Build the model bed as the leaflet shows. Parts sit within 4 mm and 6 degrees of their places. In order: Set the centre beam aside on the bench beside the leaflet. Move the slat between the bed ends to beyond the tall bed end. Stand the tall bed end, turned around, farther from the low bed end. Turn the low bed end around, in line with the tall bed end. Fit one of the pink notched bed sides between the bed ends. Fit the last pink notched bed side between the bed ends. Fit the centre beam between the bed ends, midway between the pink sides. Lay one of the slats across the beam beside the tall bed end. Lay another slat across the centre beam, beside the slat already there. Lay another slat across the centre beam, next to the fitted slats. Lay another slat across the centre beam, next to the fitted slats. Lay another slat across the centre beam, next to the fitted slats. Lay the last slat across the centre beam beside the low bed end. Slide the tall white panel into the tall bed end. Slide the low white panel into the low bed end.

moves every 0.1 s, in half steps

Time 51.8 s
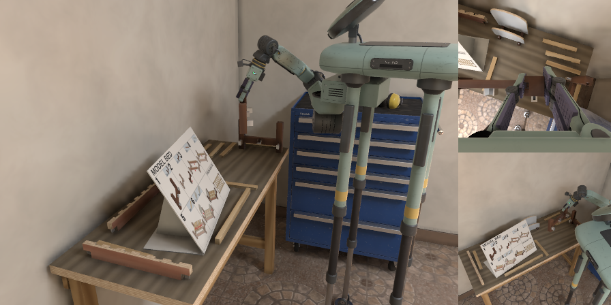C521 R511581644455589499499500600029e603576685

R489482535500462500500e498508501
R488482533500462500500e486512504
R486484530499462498500e486504502
R489486526499464498500e495490498
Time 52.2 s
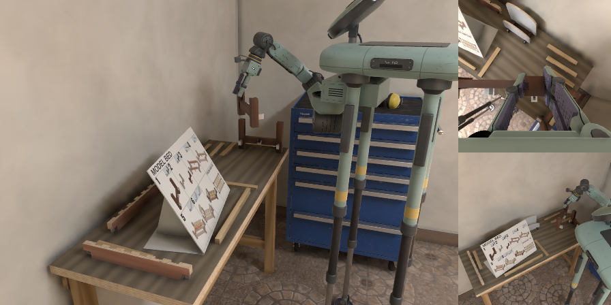C521 R509577651458590487471500596029e601577685

R491486521500464500500e498480494
R491486519500464500500e496478495
R491486515500462500500e481486497
R489488511499464498500e477486497
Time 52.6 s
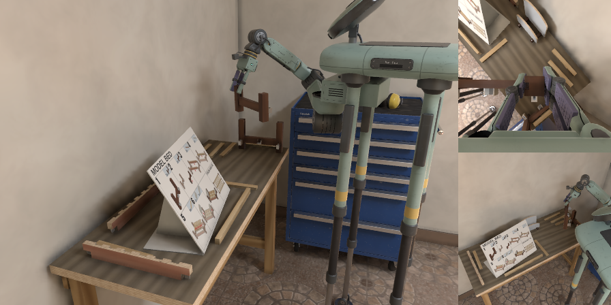C521 R507575655462590478450500586029e600574684

R490490507500464500500e479484496
R490490502500462500500e474484496
R490494496500462500500e474484496
R486496488497462499500e472482495
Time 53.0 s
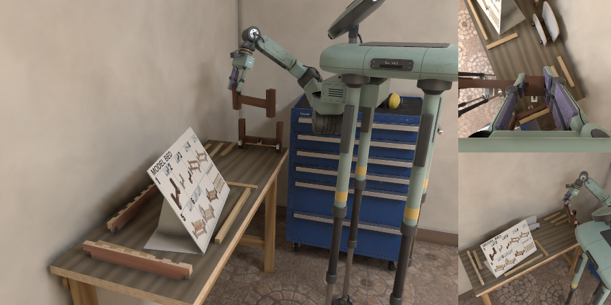C521 R505573656470590469428499569029e595571684

R485500480497466499500e465488495
R480506469498466501500
R474518454498468501500
R471530441497472499500
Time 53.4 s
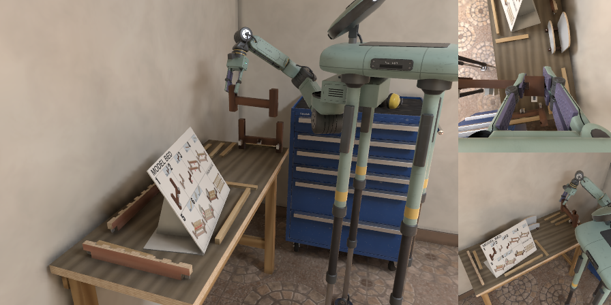C521 R500575650479590461411499546029e587571683

R467544427497480499500
R467556421496486500500
R465566417496490500500
R465568422496494500500
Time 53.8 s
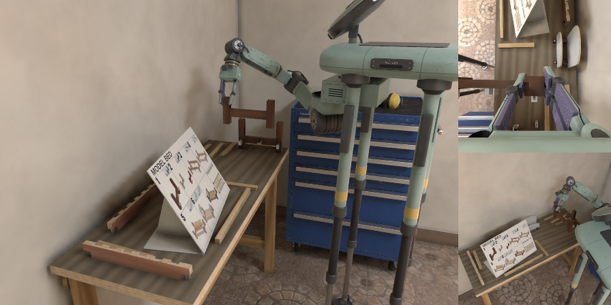C521 R494584636484589457407500535029e578577683

R466572425
R468576424497498499500
R470578428
R469580433497500499500
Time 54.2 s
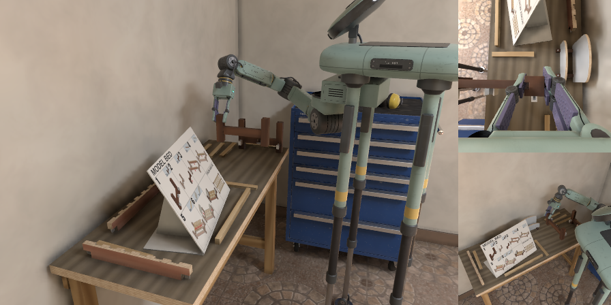C521 R486601618484588456406500533029e570583683

R471584436497502499500
R474586444
R479590450498502501500
R484586463
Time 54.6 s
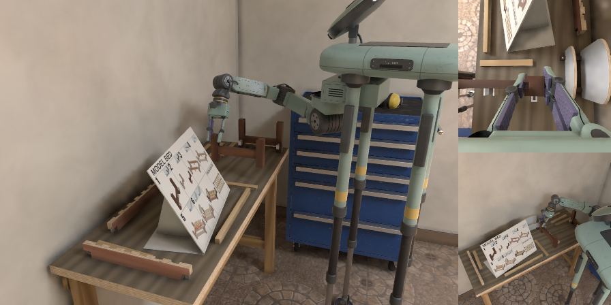C521 R481620606483588455406500534029e564591681

R491572478
R496550491
R499526498
R500508500
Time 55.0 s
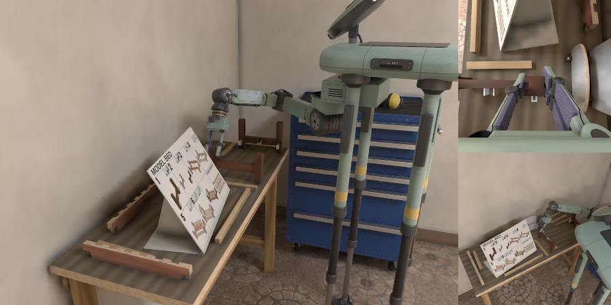C521 R479631602483587455406499534029e562597681

hold
hold
R501506502500500496500
R499512503502498495500
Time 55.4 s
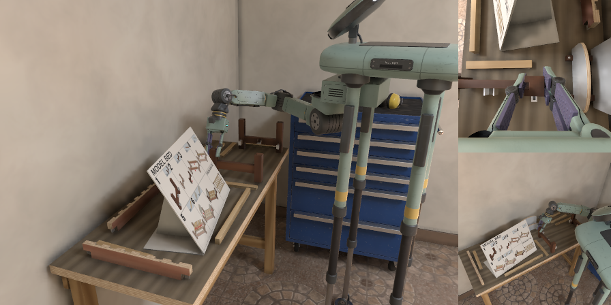C521 R480633603484588455406501534029e562597681

R499516503
R500514500
R502508499499500498500
R500502500
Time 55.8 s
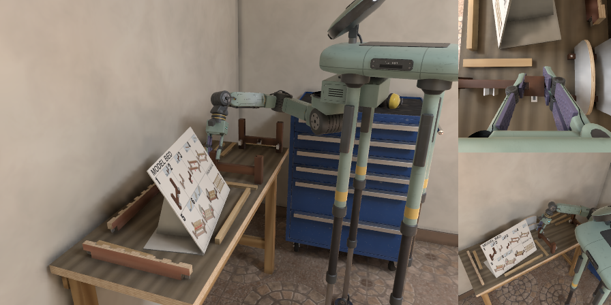C521 R479635603485588455406501533029e562598681

hold
hold
R500500500500500500515
hold
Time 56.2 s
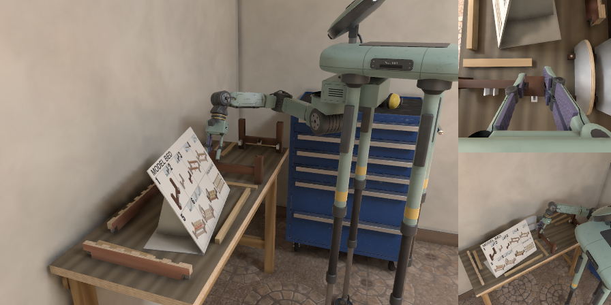C521 R479635603485588455406501533032e562598681

hold
hold
hold
hold
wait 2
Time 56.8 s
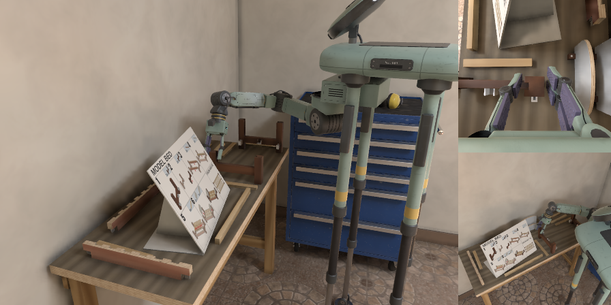C521 R479635603485588455406501533045e561598681

R504482509
R506464519
R509450527
R510444528500500500497
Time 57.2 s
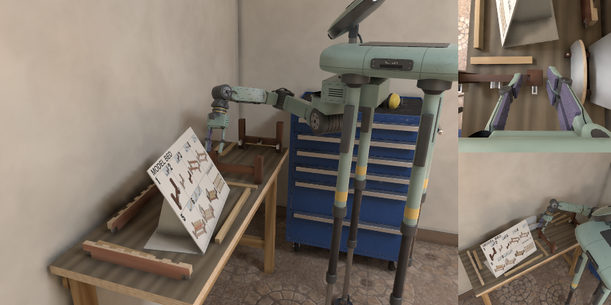C521 R481627607485588455406501533045e563595681

R507434527
R503424523
R491414508498500501500
R478410490496500502500
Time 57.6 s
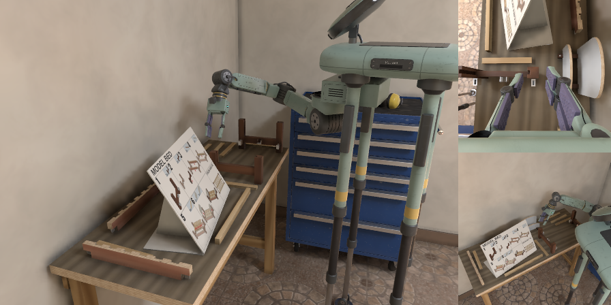C521 R480611610484588455406501533042e564588681

R463410468494500500500
R454416452494500500500
R446428440494498502500
R443434433493498503500
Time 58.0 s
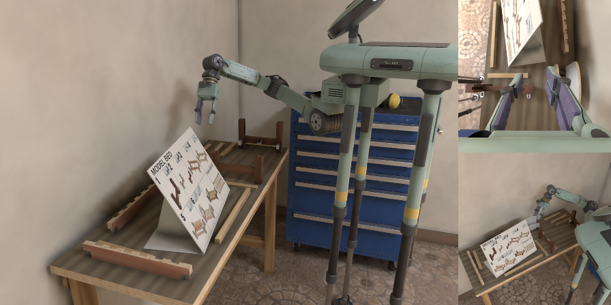C521 R470594600485586451405501532042e553578674

R437444429493500503500
R433452424491500504500
R431468423492500506500
R426482423490500507500
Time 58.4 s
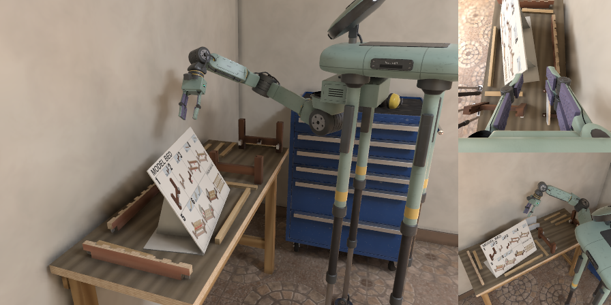C521 R456585584483582446405501532042e538573662

R425492419490500507500
R426504418491500504500
R426516418493500505500
R428532422493500505500
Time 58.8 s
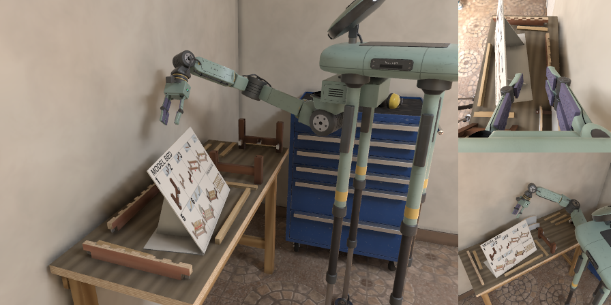C521 R441586567481578441405501531042e525573648

R430552432
R434568441496500502500
R438580450497500503500
R442588455497500503500
